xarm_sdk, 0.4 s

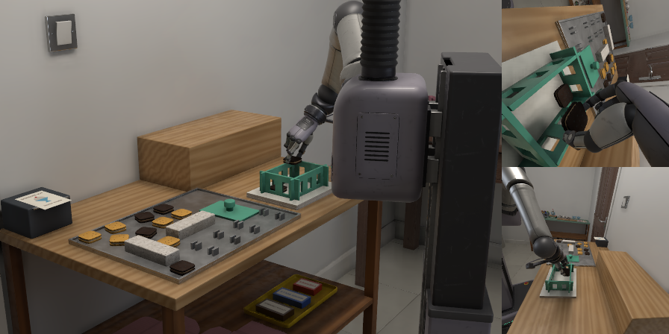R 275 -535 893, 33 -17 -93, 45 89 0, 24, tips 13 14 104, 12 64 105, 5 37 53, -8 36 47. Base. Camera 27 1221 1421, 19 -93 -30, -98 -20 -1
arm.set_servo_cartesian([274.8, -535.1, 893.2, -179.7, 21.9, 153.3])
arm.set_gripper_position(250)
arm.move_thumb(12.6, 14.3, 104.4)
arm.move_index(12.3, 63.8, 105.1)
arm.move_middle(5.3, 37.4, 52.5)
arm.move_ring(-8.4, 35.6, 47.0)
base.move(0.0, 0.0, 0.0)

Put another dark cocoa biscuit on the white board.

arm.set_servo_cartesian([276.5, -535.5, 877.5, -180.7, 23.0, 153.9])
arm.set_gripper_position(89)
arm.move_thumb(12.7, 25.6, 102.5)
arm.move_index(13.6, 52.0, 103.2)
arm.move_middle(5.3, 37.4, 52.4)
arm.move_ring(-8.4, 35.6, 46.9)
base.move(-0.1, -0.1, 0.0)
